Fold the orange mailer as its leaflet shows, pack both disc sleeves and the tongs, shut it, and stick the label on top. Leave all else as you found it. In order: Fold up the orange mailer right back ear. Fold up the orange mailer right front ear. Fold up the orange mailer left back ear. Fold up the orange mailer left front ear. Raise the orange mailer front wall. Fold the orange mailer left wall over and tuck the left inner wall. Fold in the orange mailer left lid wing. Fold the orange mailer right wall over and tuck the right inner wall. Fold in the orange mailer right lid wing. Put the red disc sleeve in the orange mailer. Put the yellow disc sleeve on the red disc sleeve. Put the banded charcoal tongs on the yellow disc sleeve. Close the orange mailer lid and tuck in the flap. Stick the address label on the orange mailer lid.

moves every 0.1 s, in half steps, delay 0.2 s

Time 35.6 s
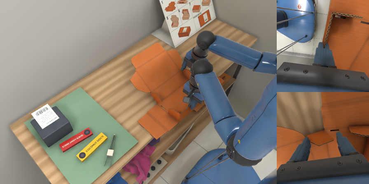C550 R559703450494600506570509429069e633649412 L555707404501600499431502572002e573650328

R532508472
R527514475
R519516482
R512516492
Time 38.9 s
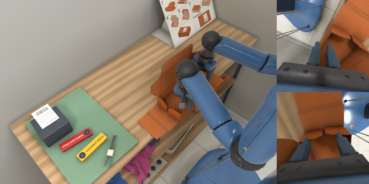C550 R568702441500600500569500428068e641650408 L544696394521597509410516540018e576650324

L444508448505444468482
L447516451505444471500
L448522453505444471500
L448524453505444468500
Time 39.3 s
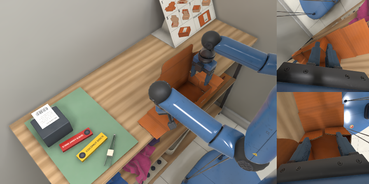C550 R568702441500600500569500428068e641650408 L531696383538589526408539501018e576650325

L448526453505446468500
L451538456505450471500
L453550460504452475500
L460560463502460478500
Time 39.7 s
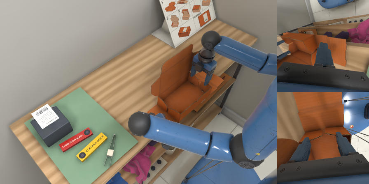C550 R568702441500600500569500428068e641650408 L520702372543577547427560468000e571650327

L467562471501470483500
L480540484501482493500
L494512495498494499500
hold
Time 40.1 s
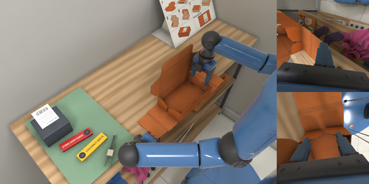C550 R568702441500600500569500428068e641650408 L511715365539569561449571452000e564650327

hold
hold
hold
L504526511
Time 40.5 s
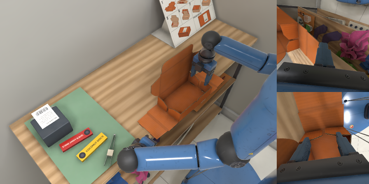C550 R568702441500600500569500428068e640650408 L511715365539570561449571451000e565650327

R503510500 L509550520500502500500
L516544525
L521526525
L518504516
